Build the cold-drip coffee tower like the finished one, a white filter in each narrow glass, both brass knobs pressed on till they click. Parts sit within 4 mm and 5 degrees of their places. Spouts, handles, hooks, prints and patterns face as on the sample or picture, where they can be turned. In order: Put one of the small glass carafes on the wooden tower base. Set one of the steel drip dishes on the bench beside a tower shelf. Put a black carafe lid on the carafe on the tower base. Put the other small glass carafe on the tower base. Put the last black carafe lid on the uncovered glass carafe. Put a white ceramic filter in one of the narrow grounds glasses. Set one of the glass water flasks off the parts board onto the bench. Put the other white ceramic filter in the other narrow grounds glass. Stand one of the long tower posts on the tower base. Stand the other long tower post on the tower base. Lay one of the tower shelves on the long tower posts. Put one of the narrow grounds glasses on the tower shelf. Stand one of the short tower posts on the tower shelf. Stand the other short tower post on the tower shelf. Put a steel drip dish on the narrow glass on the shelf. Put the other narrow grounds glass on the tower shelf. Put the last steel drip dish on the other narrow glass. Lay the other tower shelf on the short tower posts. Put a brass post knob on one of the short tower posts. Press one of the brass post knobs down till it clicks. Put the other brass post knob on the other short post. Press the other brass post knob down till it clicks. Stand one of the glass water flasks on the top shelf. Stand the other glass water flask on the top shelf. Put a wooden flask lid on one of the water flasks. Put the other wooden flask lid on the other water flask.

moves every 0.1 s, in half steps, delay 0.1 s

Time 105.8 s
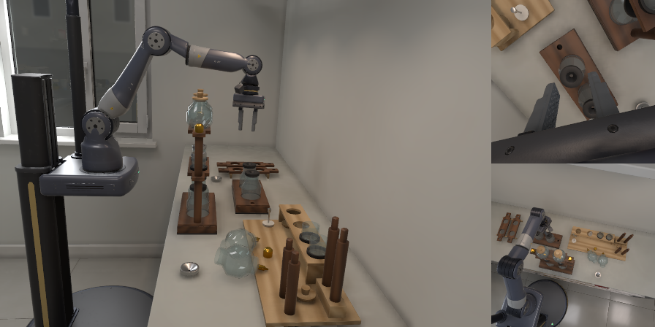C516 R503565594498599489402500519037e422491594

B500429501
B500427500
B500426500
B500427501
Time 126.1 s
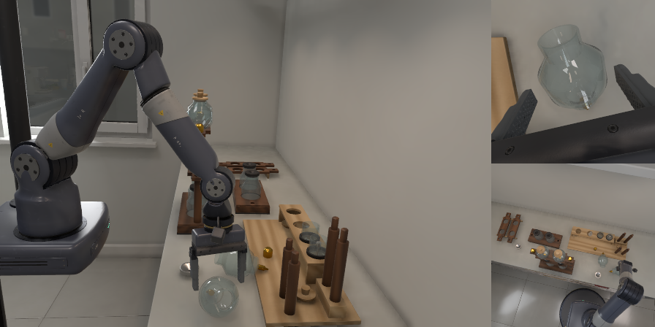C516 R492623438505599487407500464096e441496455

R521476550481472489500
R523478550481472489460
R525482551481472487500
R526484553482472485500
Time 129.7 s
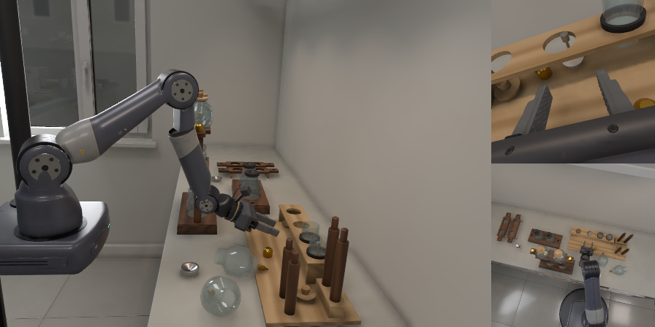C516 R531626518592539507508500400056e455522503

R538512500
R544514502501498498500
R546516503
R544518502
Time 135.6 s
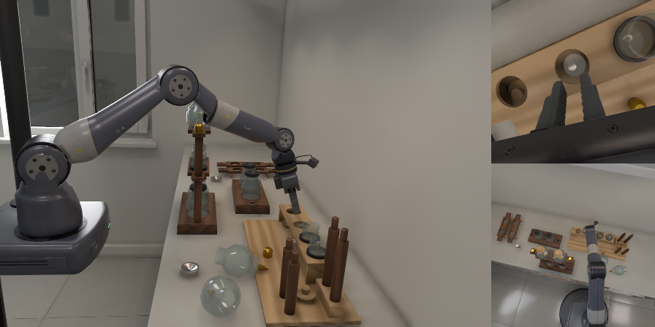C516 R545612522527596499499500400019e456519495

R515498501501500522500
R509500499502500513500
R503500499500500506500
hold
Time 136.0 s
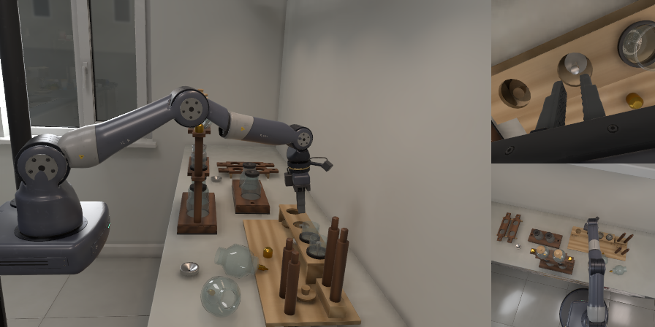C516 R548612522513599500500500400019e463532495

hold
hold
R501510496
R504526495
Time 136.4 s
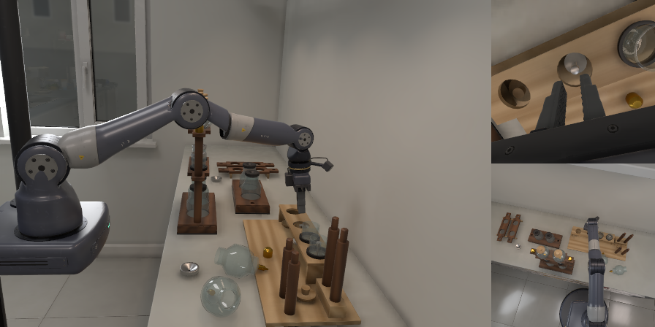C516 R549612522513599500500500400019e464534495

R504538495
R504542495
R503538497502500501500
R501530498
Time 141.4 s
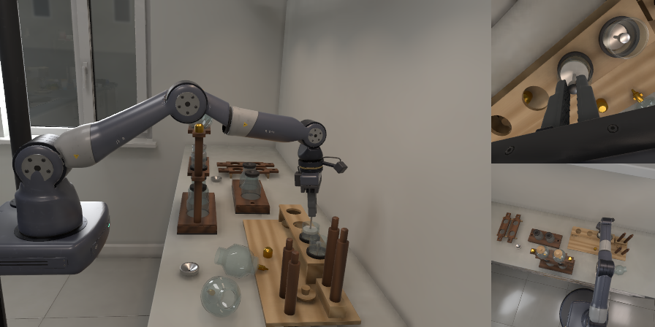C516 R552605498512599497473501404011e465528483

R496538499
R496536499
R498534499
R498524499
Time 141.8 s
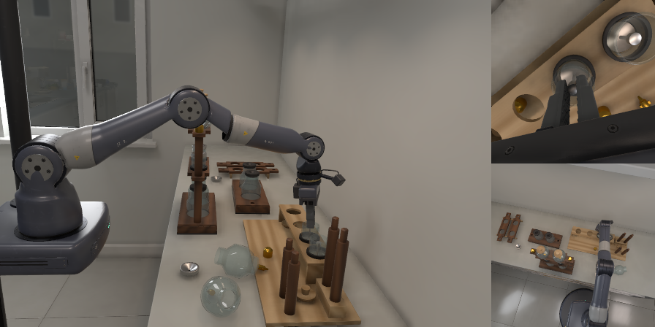C516 R552614498512599497473501404011e466531484

R499516497
hold
hold
R497508497499500502510
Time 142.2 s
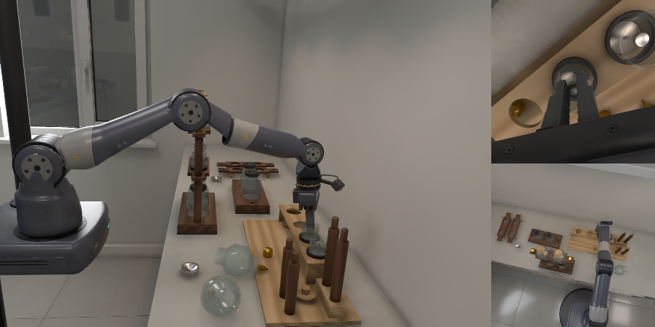C516 R553617499513599497473501404011e466533484

R497508497500500500504
R498494499
R498476499
R499454497
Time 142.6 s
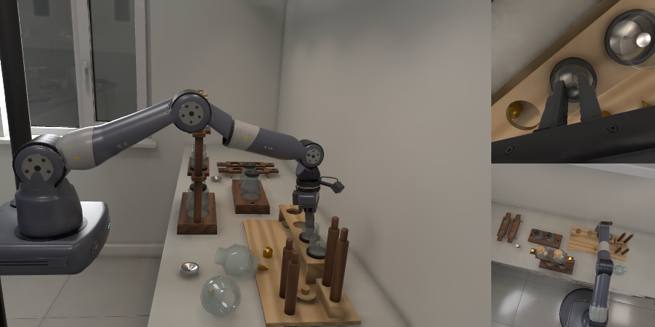C516 R552618498512599497473500404015e466533484

R499438496
R500432483498504495500
R499436461496510488500
R500444439495514483529
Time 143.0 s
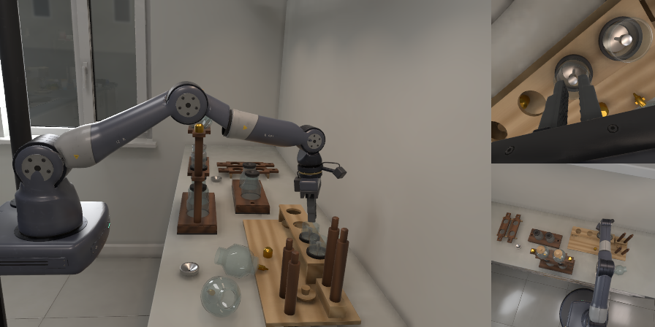C516 R553606497514599496472500404015e464527483

R502446416491518476500
R500446407488520473500
R500442403486522472500
R501446405486522472500
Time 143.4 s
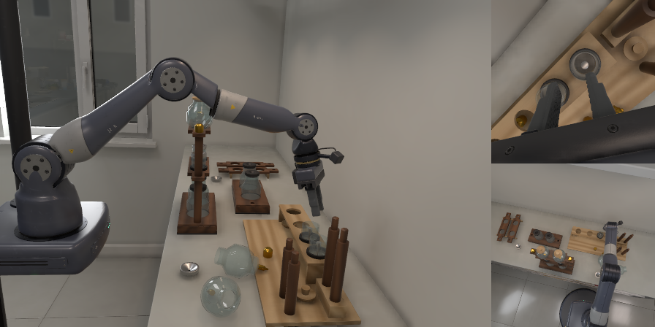C516 R553596483527596489462500408032e456512477

R502446403486522472500
R501446405484520473500
R500450413484518478500
R501460429487516483500
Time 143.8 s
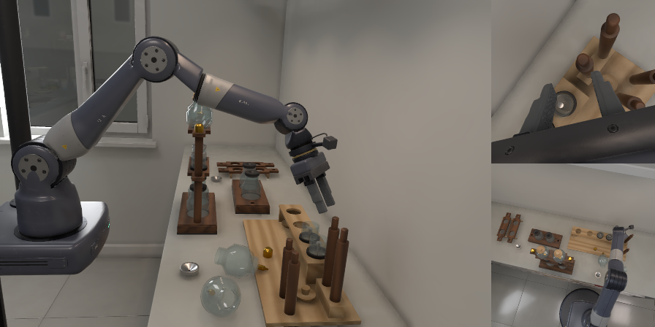C516 R554583460545585472446501416044e449503471

R500472451489510488500
R499486472494506492500
R498492489
R499496497498500499500
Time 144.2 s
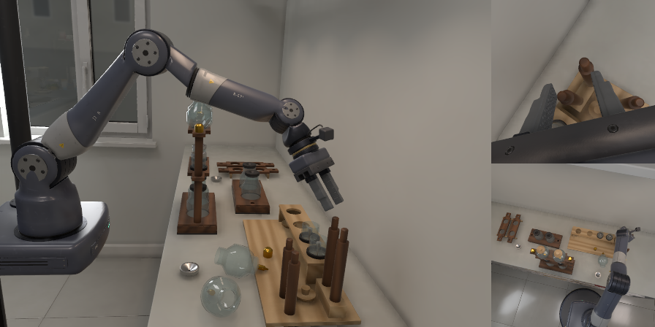C516 R554577449550578463440500420044e446500468

hold
hold
B500503500
B500513500
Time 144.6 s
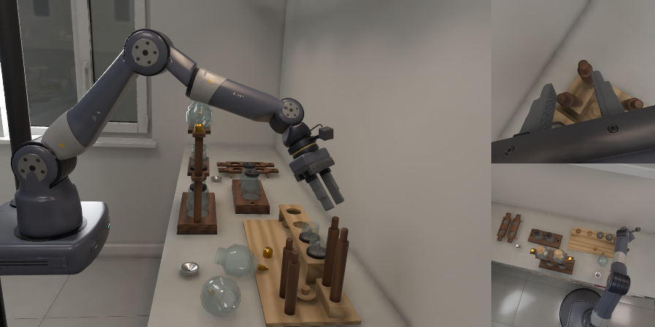C516 R554576448550577462439500421044e446500468

B499526499
B499539499
B499550499
B498557498
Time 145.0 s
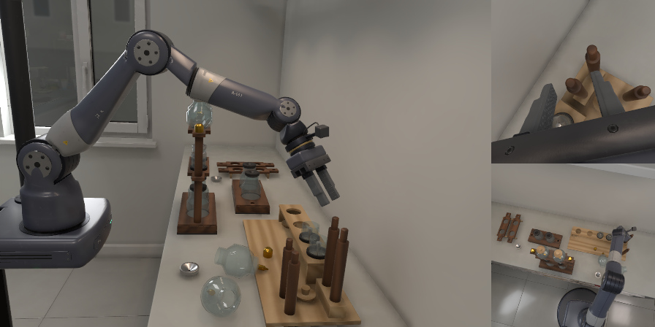C516 R553577455550578462439500421044e445500478

B498561498
B498562498
B499558499
B499553499
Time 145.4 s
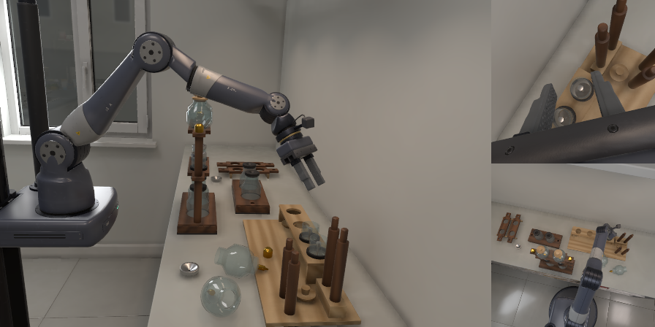C516 R549576483550577461439500421044e441500503

B499543499
B499532499
B499518500
R498500493
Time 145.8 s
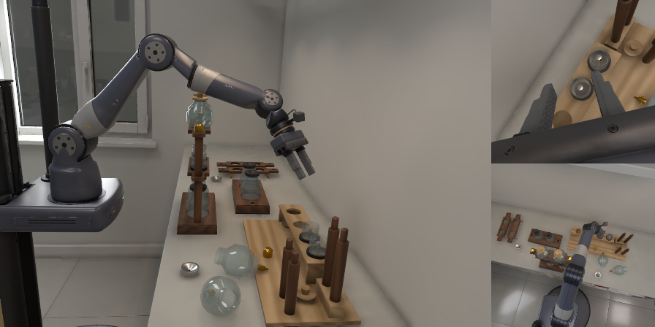C516 R546576502550577461438500421044e439500522

hold
hold
hold
hold
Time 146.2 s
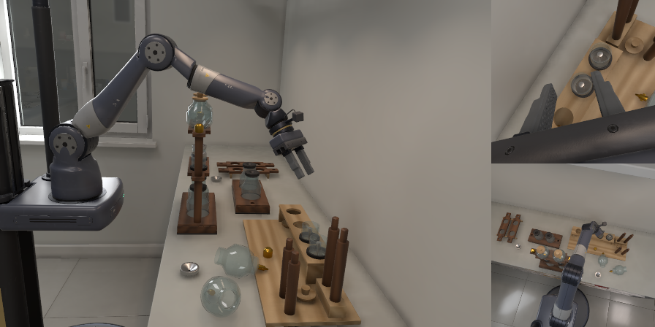C516 R546577502550577461438500421044e438500524

hold
hold
R500500483499502497500
R500502464497504497500
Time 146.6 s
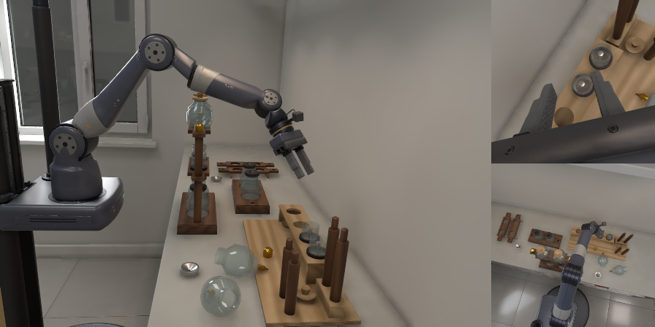C516 R546577502550577461438500421044e438500524

R501504437496506494500
R502504414493508491500
R502506397491508489500
R503508393491508489500
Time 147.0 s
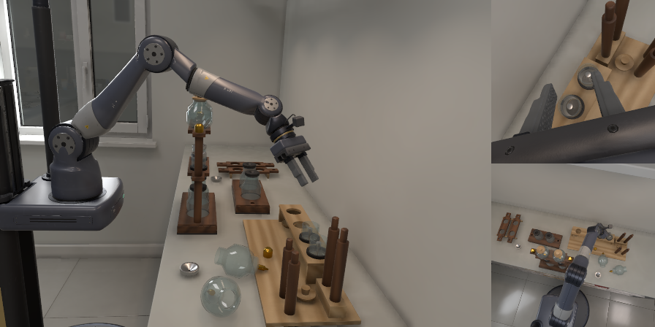C516 R547578487552573455434500424044e439501520

R503506395491510490500
R502504408491508490500
R501504430494506494500
R499502455496504494500
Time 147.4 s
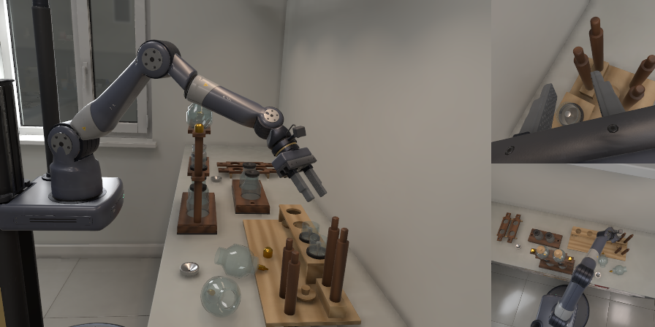C516 R548580466554566447430500429044e442504511

R498500480
hold
hold
hold
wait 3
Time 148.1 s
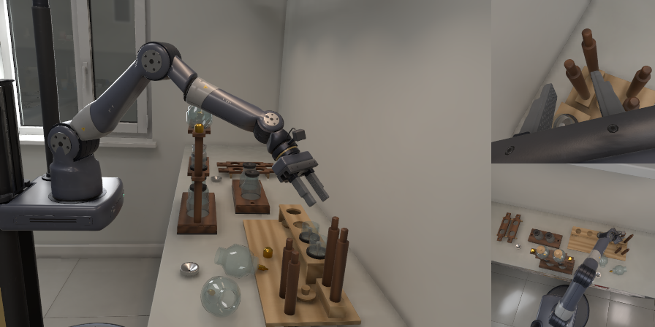C516 R548580462554564446429500429044e442506509

hold
R504504495
R513514488
R522526478499502502500
R528532474
R528534474
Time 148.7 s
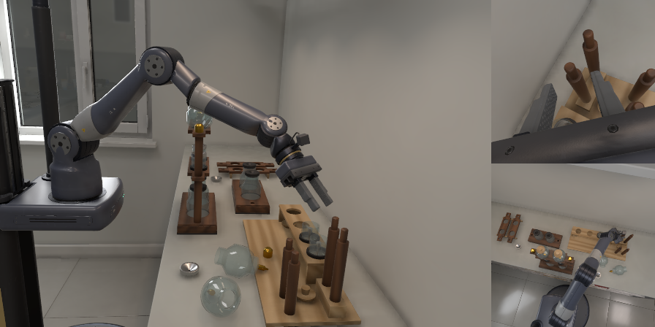C516 R551583460554565445429500430044e445510508

R526530475
R517520481
R511512487500500500465
R506504494
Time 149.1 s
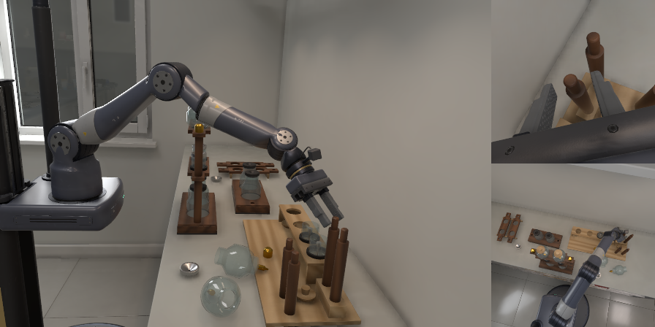C516 R557590454553565445428499430044e451518505

R501502498
hold
hold
hold
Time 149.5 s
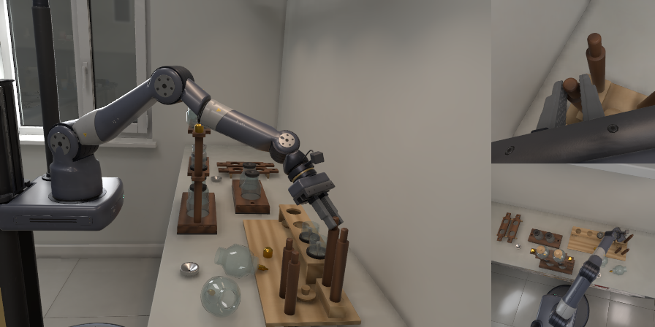C516 R558591453553565445428500430015e452520504

hold
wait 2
R498484499
R498470499
R498460499
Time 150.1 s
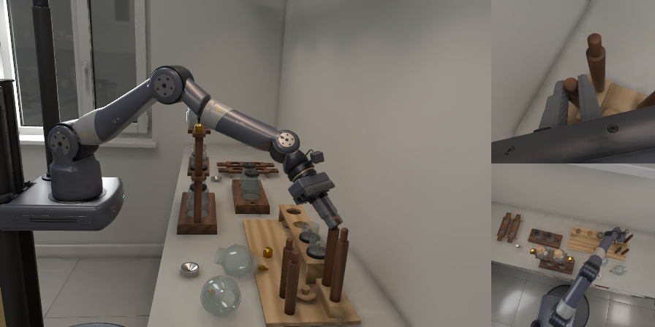C516 R558590453553565445429500430014e451519504

R497454501
R497440503499500497500
R492430510
R481426530498500499500
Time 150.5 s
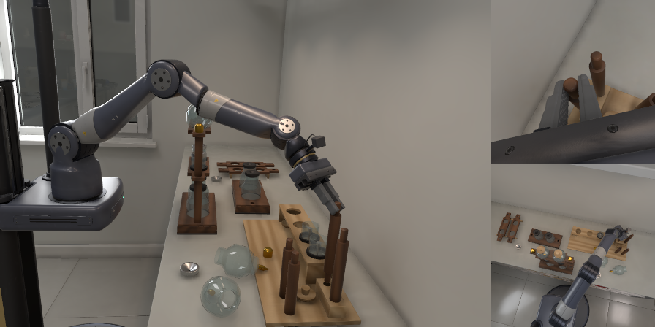C516 R558580454553564445429500430014e449515505

R468424548496500499500
R459426562497500497500
R455432569498500495500
R454432573495498496500
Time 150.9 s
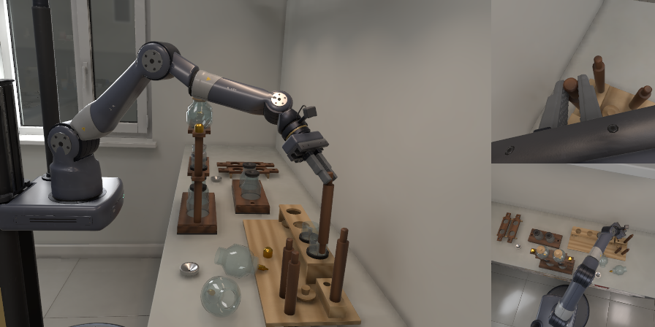C516 R552564463555562444429500430014e441504511

R453430575495498496500
R454434573
R454440577499498497500
R457448582499496497500
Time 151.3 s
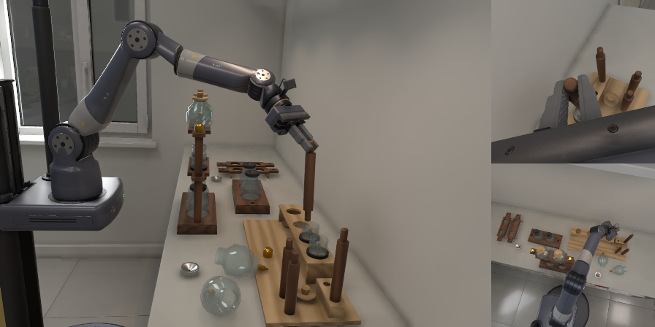C516 R542550479557559443429500429014e428492519

R458454589498494499500
R461464594500492500500
R464474598502490501500
R465484600501490503500
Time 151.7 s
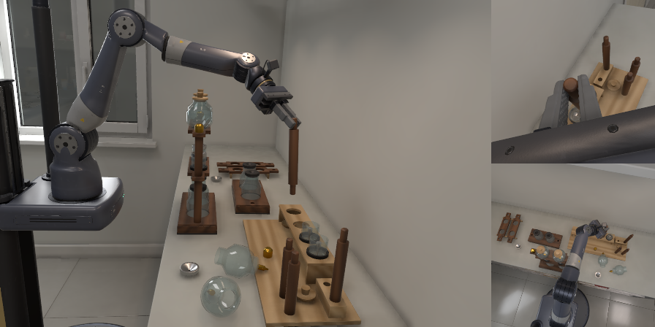C516 R533540499560558445433500426014e417485526

R468494603503488503500
R472504605503486503500
R473508607504486506500
R474510605504484506500
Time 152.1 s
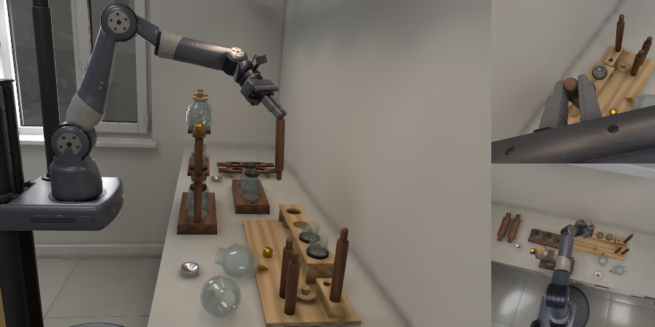C516 R527538518563560450438500421014e410482531

R474512605504484506500
R474512605504484506500
R473512607504484506500
R472510605504486506500
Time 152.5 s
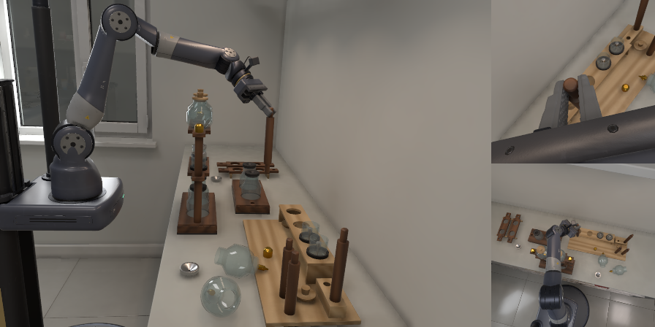C516 R521541545566564461449499414014e407482537

R474510605504486506500
R474512605504484506500
R474512605502484505500
R472510607502484505500
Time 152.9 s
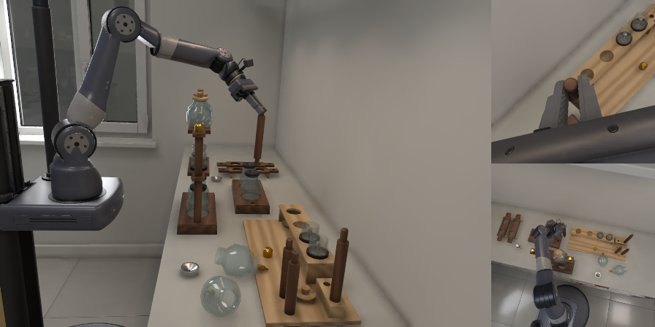C516 R515544568567568470459500409014e407483543

R472512607502484507500
R475512603502484507500
R474516605502486505500
R474518605503486503500
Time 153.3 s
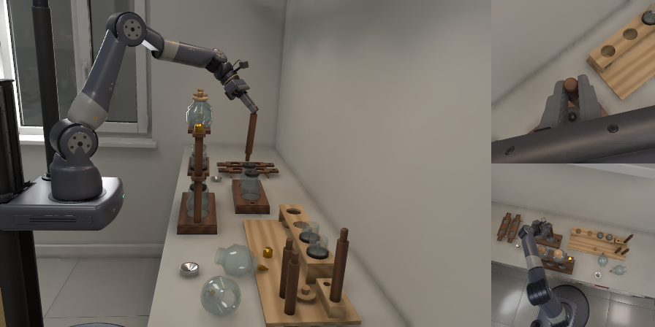C516 R510547592567571478470499405014e408486551

R477522602503486503500
R480530599502488501500
R480536599500490500500
R481540597501490498500
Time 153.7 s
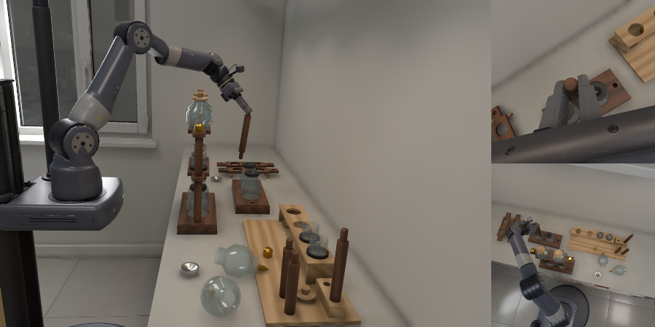C516 R505552615567573486479500402014e410491562

R484544594499490496500
R486548590500492494500
R488552589501494492500
R489556587501496492500
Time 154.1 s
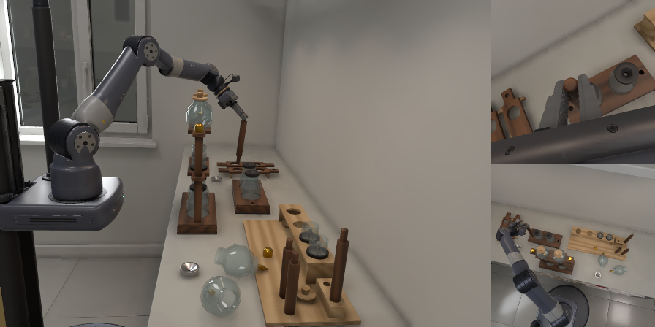C516 R501562636569571489486499401014e413501575

R489558585499496491500
R491554580499494491500
R492548571501496492500
R493532551500498494500
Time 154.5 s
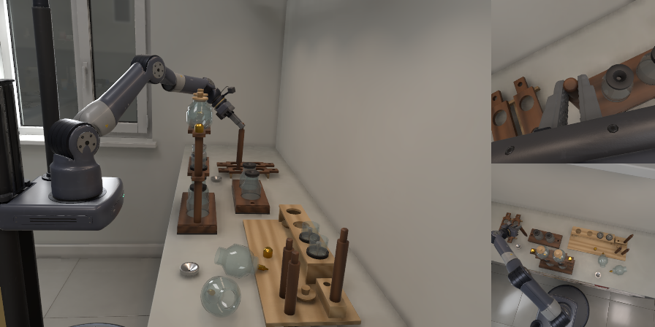C516 R499575656574567491489499401014e414517589

R493520532
R498508512501498498500
hold
hold
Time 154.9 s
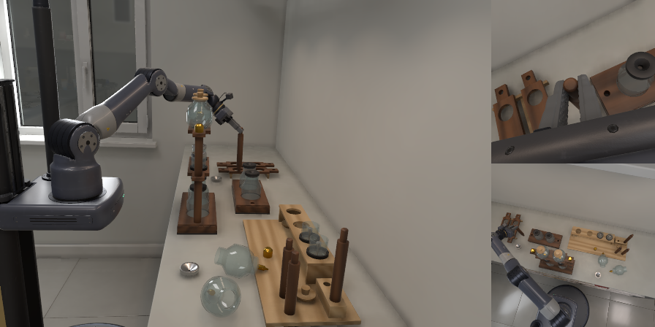C516 R499580664576565492490500401014e414526595

hold
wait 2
R499496496
hold
hold
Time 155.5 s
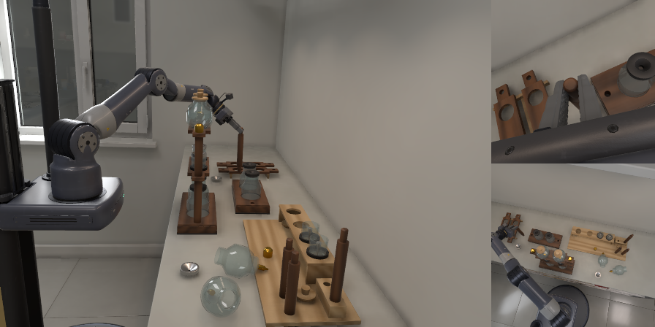C516 R499580664576564492490500400014e414526595

hold
R506500483
R517502468
R530502451
R536506440499500502500
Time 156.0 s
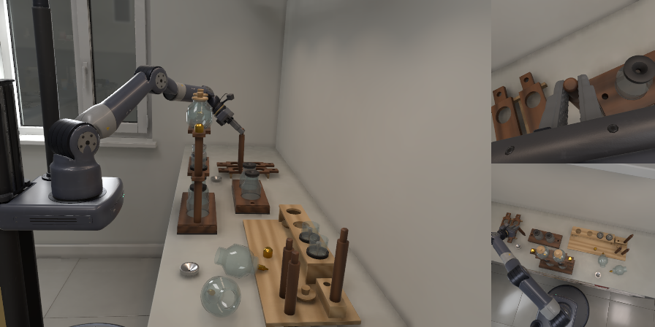C516 R501581661576564493490500400014e415524593

R529510447
R523514457
R512516477
R503516491
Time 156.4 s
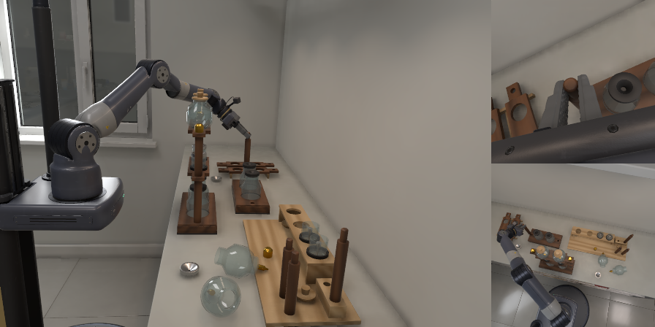C516 R507583651576565492490500400014e419518588

R497520497
R497524497
R497532497
R499546497
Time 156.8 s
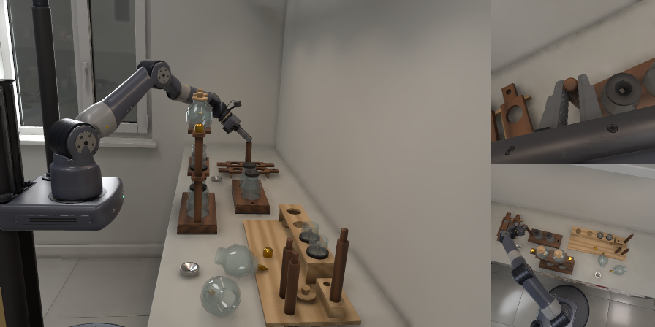C516 R508586649576564493490500400014e419519588

R499546497
R499540496
R499536496
R499532496
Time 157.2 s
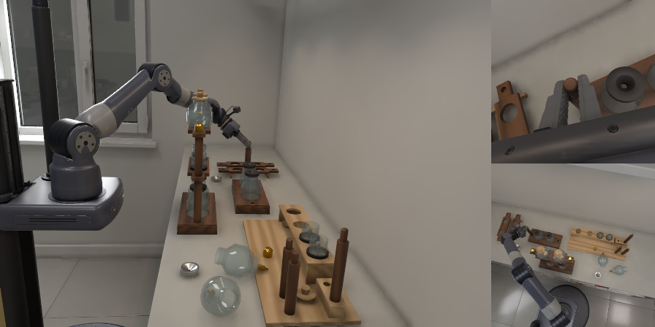C516 R508592649577564493490500400014e420522589

R499532496
hold
hold
R498522495
R498514495
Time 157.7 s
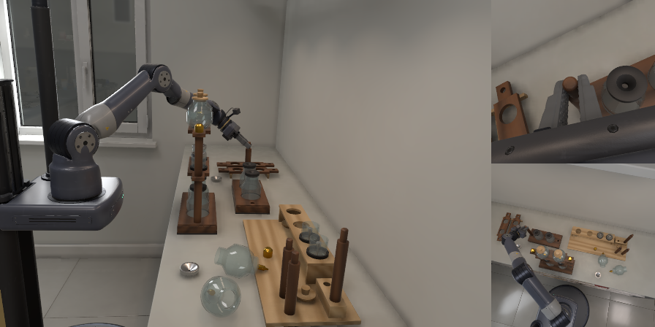C516 R508593649577563493491500400014e420523590

R499508496
R499502497
R497500497
R497500497499500504510
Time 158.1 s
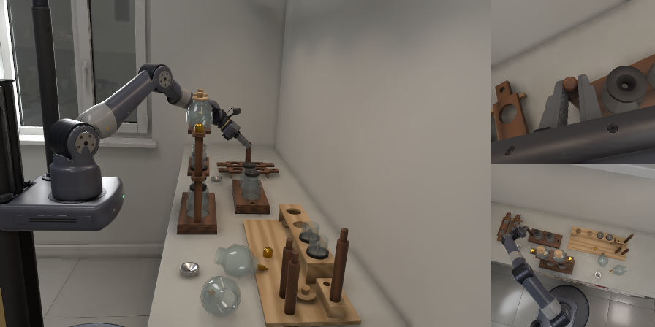C516 R508593649577564493490500400014e420522589

R497500497499498504505
hold
hold
R499500497500500500516
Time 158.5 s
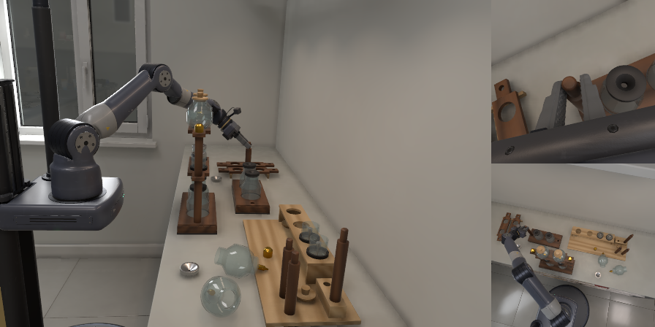C516 R508593649576565493491499400019e420522589

R499496497
R497492497
R488482498
R475474500
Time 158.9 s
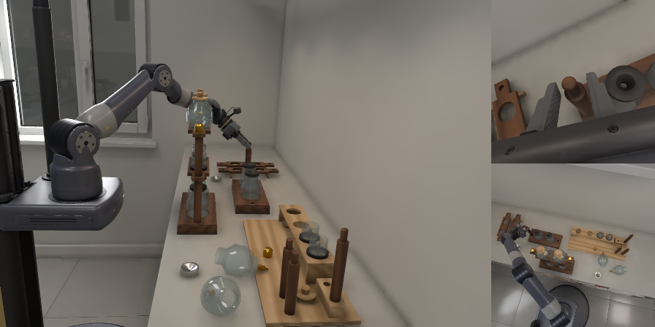C516 R508593649576565493491499400035e420521589

R465464496
R463456489500502500500
R480454467501504503500
R500456445501504503508
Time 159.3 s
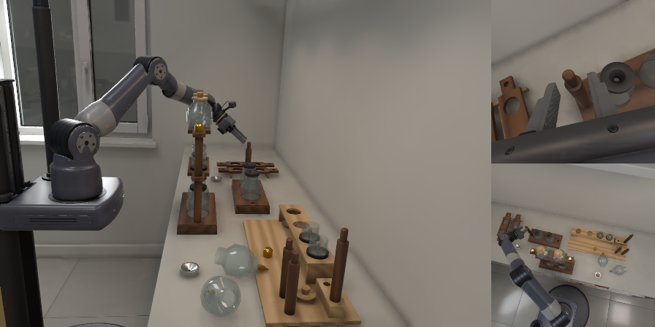C516 R503587649576565493491499400035e416515587

R514452422501506503500
R521446410499508502500
R522444406499508502500
R523442402501508503500
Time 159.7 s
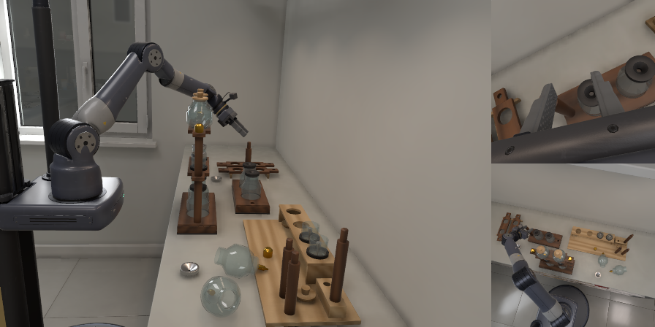C516 R504576633574566490487500401043e415504577

R523442402501508504500
R521444402499508504500
R523444404499508502500
R523444404501508503500
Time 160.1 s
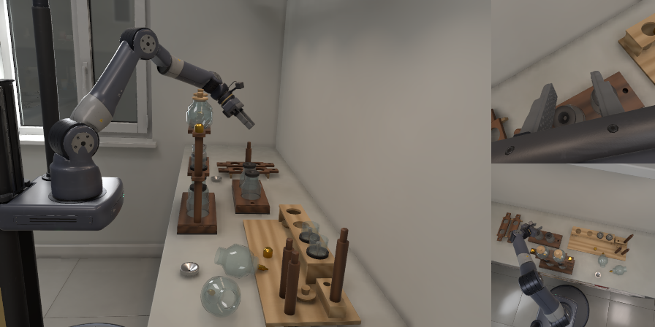C516 R509564613572568486481499402043e413493564

R524448400501508503500
R523452398499508502500
R523462396499508502500
R525472392502510501500
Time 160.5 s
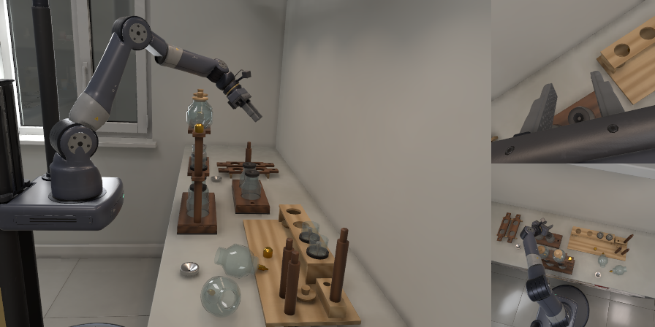C516 R514553591570569482476499403043e411487552

R526484388500512500500
R525494390500512500500
R525506390500512500500
R525512390499512497500
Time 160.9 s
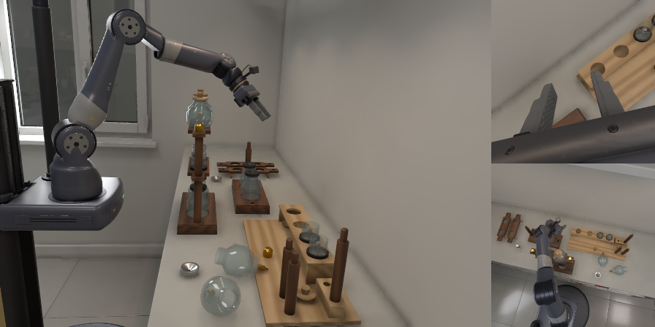C516 R520549568568570477468500405043e410484542

R524520388499512497500
R523524391499512497500
R523528391498512499500
R524528394499512497500
